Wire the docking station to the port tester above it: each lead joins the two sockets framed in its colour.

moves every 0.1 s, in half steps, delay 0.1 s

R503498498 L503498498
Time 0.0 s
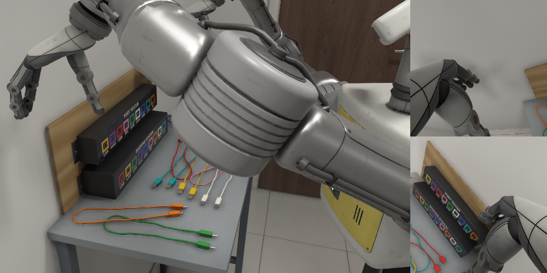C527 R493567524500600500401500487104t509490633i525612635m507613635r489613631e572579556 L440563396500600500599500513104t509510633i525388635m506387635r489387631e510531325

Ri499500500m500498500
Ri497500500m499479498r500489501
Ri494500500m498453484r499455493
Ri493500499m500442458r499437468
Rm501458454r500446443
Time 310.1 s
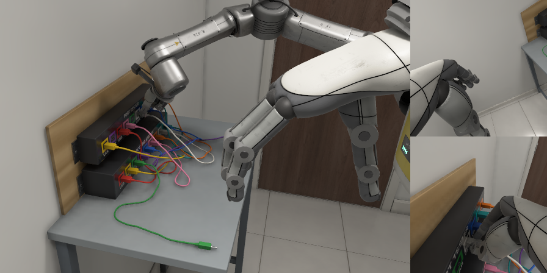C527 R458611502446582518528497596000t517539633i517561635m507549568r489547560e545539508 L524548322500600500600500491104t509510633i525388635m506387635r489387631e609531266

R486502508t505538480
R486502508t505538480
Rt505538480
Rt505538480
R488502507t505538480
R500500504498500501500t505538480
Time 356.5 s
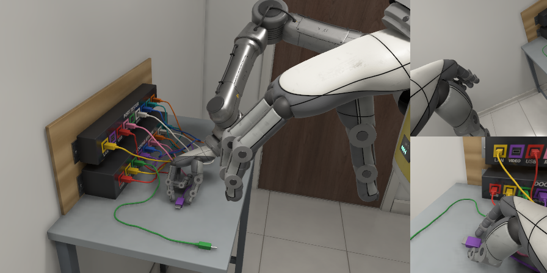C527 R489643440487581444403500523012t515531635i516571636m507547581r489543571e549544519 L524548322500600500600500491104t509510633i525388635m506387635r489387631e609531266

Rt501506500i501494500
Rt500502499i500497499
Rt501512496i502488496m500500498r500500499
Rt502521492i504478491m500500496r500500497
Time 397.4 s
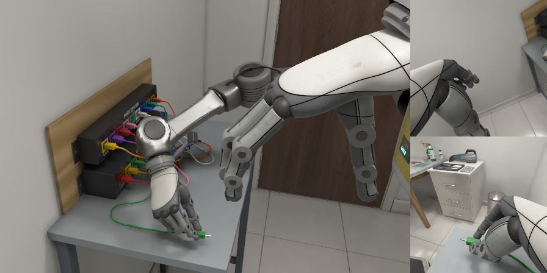C527 R499636401556582488478501402000t517540634i517563635m507548568r489546561e537581488 L524548322500600500600500491104t509510633i525388635m506387635r489387631e609531266

R512496500501500509500
R517494502502496512500
R521492504505492518500
R521486509506484519500
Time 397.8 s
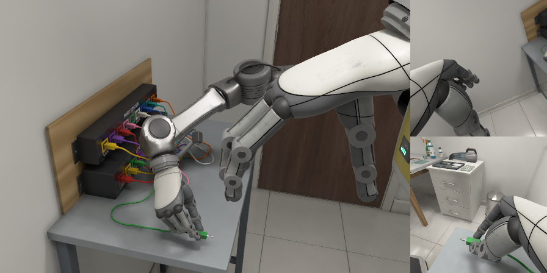C527 R501636401551585489479500402000t517540634i517563635m507549568r489546561e537580491 L524548322500600500600500491104t509510633i525388635m506387635r489387631e609531266

R516480516507478517500
R508478523509470511500t501515495i502485494r500501499
R502476529509464508500t501513496i502486495
R502474531509462508500t501513496
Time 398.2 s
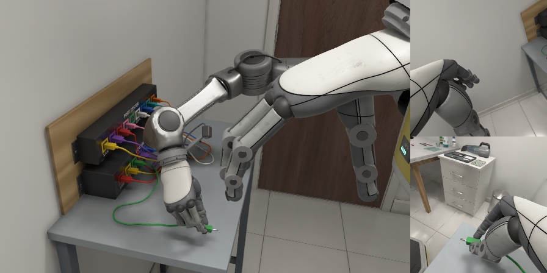C527 R503633404542591501494504400000t517540634i517563635m507549568r489546561e537573492 L524548322500600500600500491104t509510633i525388635m506387635r489387631e609531266

R502474531509462508500t502517494i503484494
R500474532510462506500t502520493i503482493
R498474533510462506500t503522491i504479491
R497478534511462503500t503524490i505476489
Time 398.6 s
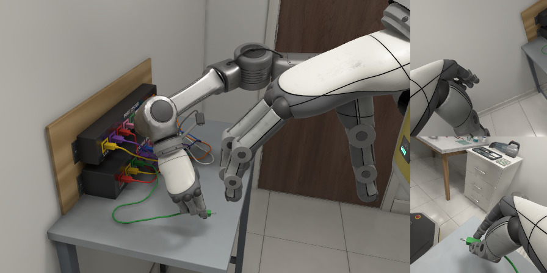C527 R503628411534592517520511403000t517540634i517562635m507549568r489547560e536568487 L524548322500600500600500491104t509510633i525388635m506387635r489387631e609531266

R493478536512462500500t503527489i505474488
R491480537511462499500t503526489
R490480535510462497500t503526489
R491482537511462496500t503526489
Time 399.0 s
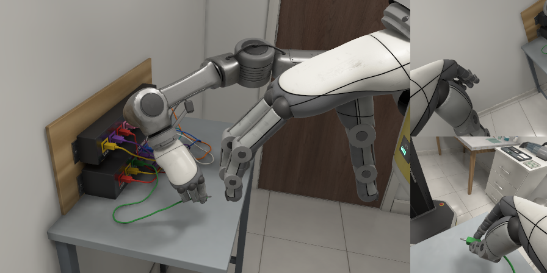C527 R500624419526591532545517412000t517540634i517562635m507549567r489547560e535564480 L524548322500600500600500491104t509510633i525388635m506387635r489387631e609531266

R491480537512462498500t503526489
R491480537512462498500t503526489
R491482540512462498500t503526489
R492482539511462496500t503526489
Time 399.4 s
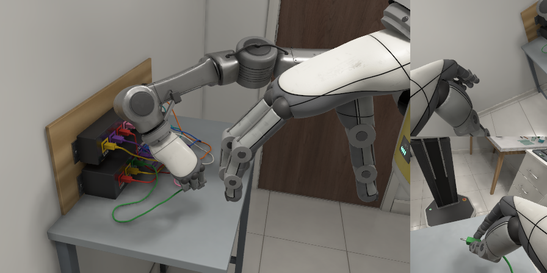C527 R498620427518588544567522429000t517540634i517562635m507549567r489547560e534561472 L524548322500600500600500491104t509510633i525388635m506387635r489387631e609531266

R493482541510462497500t503526489
R493484541511462499500t503526489
R492484542512462498500t503526489
R493484541512462498500t503526489
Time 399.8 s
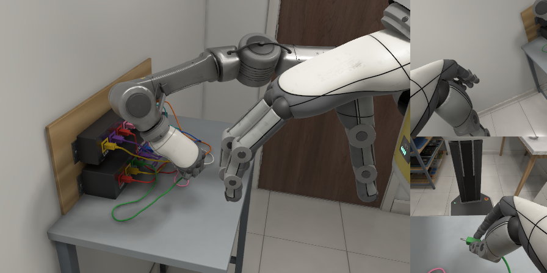C527 R495617435506584553584524451000t517540634i517562635m507549567r489547560e535558467 L524548322500600500600500491104t509510633i525388635m506387635r489387631e609531266

R493484541512462498500t503526489
R492486542512462498500t503526489
R493486543510462497500t502526489e504464491
R493486543510462497500t502526489
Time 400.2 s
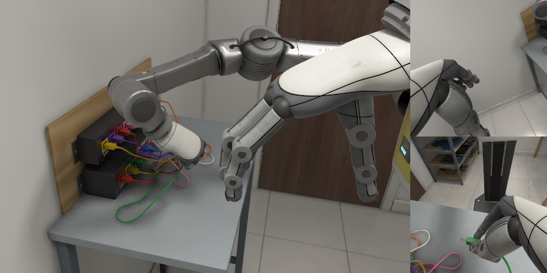C527 R492614443492579560594526478000t517540634i517562635m507549567r489547560e535553466 L524548322500600500600500491104t509510633i525388635m506387635r489387631e609531266

R493484543511464499500t502526489
R493486543511464496500t502526489
R491486544511462496500t502526489
R488488544509462495500t502526489
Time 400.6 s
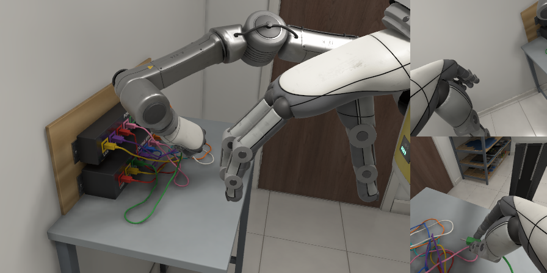C527 R489611452478575562597524506000t517540634i517562635m507549567r489547560e536545468 L524548322500600500600500491104t509510633i525388635m506387635r489387631e609531266

R488488544507464492500t502526489
R485486546506464490500t502523491i505476490
R481488548507464489500t502520492i504479491
R481488548507464489500t502522491i504477490
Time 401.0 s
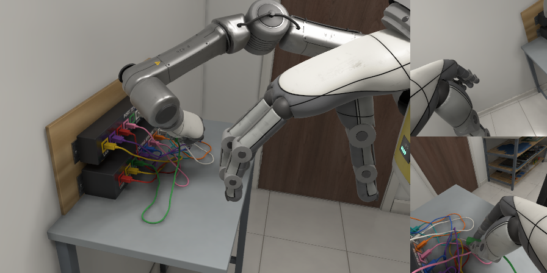C527 R485609461466574558593518533000t517540634i517562635m507549567r489547560e537539471 L524548322500600500600500491104t509510633i525388635m506387635r489387631e609531266

R480488546506464490500t502525489i505475488
R481488548506464490500t503526489i503473487
R481490548506462490500t502523491i499476489
R483492547504462491500t503525489i503475488
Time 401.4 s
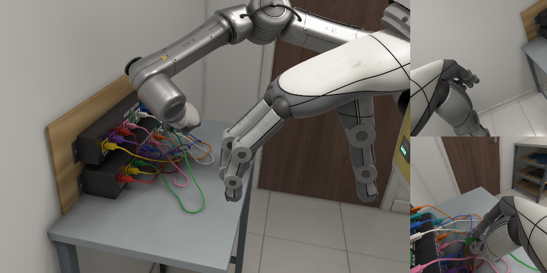C527 R480607470457574551582509556000t517540634i519562635m507549567r489547560e539534476 L524548322500600500600500491104t509510633i525388635m506387635r489387631e609531266

R484494548504462491500t503526489i505474488
R484494548503464494500t503526489
R484494548503464494500t503524490i504476489
R482498545502462492500t503526489i505474488
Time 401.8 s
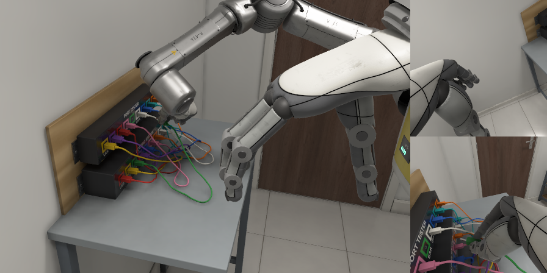C527 R476606479449576541564502577000t517540634i517562635m507549567r489547560e542528484 L524548322500600500600500491104t509510633i525388635m506387635r489387631e609531266

R478504542502462492500t503523491i505477490
R474510535501464490500t502521492i504480491
R472516528499468491500t502522491i504478490
R470518520499474491500t503525489i505475488
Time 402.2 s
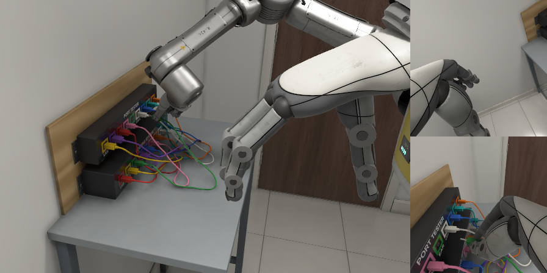C527 R470607487445579528542497591000t517540634i517562635m507549567r489547560e545525492 L524548322500600500600500491104t509510633i525388635m506387635r489387631e609531266

R469516515499482494500t503526488i502474487
R474510510500490496500t503526488
R479506507t503523491i502477490
R485502506t502515495i502485495
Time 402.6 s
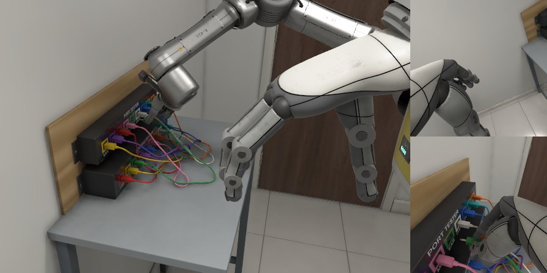C527 R464611490446582520528495596000t517540634i518562635m507549567r489547560e544528495 L524548322500600500600500491104t509510633i525388635m506387635r489387631e609531266

R491500505t502512497i500489496
Ri497488495
Rt503512496
Ri501489496
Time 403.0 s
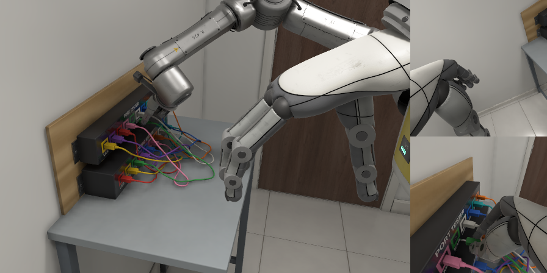C527 R461612491446582520528495596000t517539634i518562635m507549567r489547560e543529495 L524548322500600500600500491104t509510633i525388635m506387635r489387631e609531266

hold
R501498502498498501500
R498496504497494502500
R496494505496492500500
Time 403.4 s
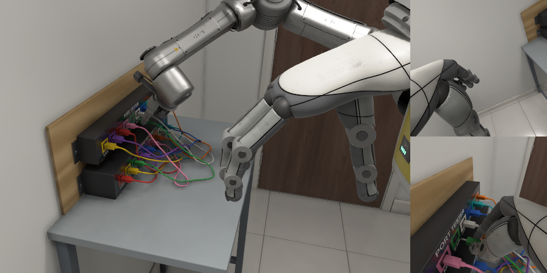C527 R461612491446582519528496596000t517539634i517562635m507549567r489547560e544529495 L524548322500600500600500491104t509510633i525388635m506387635r489387631e609531266

R494494506497494499500
R492496507
R490498506
R491498505
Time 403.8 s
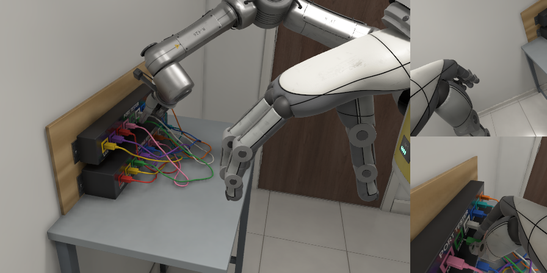C527 R459611491446582516524497597000t517539634i517562635m507549567r489547560e544529496 L524548322500600500600500491104t509510633i525388635m506387635r489387631e609531266

hold
Rt503514495i502487495
Rt503517494i503484494
R501500502t503512496i502488496
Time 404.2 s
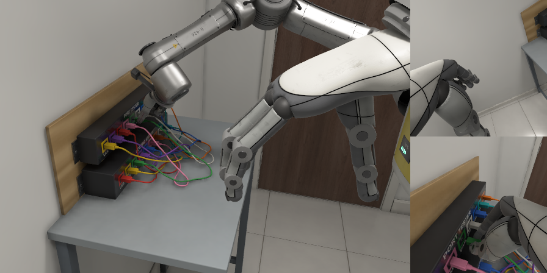C527 R458611491446582516524497597000t517540634i517562635m507549567r489547560e544530496 L524548322500600500600500491104t509510633i525388635m506387635r489387631e609531266

Rt503515495i502485495r500500501
Rt504524490i504477490m500500501
R499498503t505531486i506470485
R491500505t506534483i507467482
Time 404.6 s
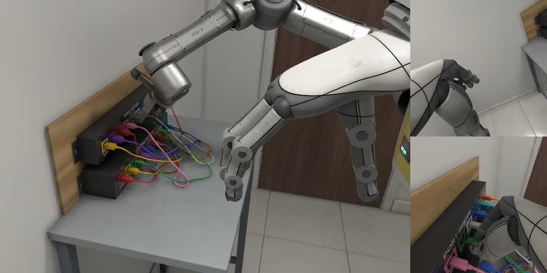C527 R458611491445582516524497597000t517540634i517562635m507549568r489547560e544530496 L524548322500600500600500491104t509510633i525388635m506387635r489387631e609531266

R482502505t506537481i507463479
R482502505t506539479i508462477
R487500505t506538479m500500499
R487504505t506538479
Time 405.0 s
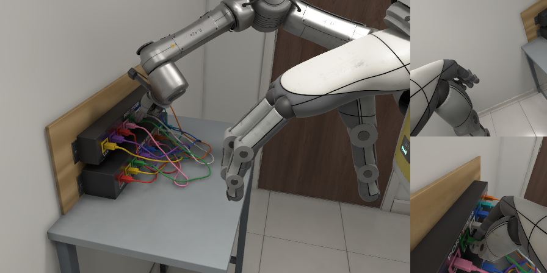C527 R456611492446582516524497597000t517541634i517562635m507548568r489547561e543531495 L524548322500600500600500491104t509510633i525388635m506387635r489387631e609531266

R488506507t506538479r500500499
R486504508t505538479i508462478
R489502509t505538479
R489500509t505538479
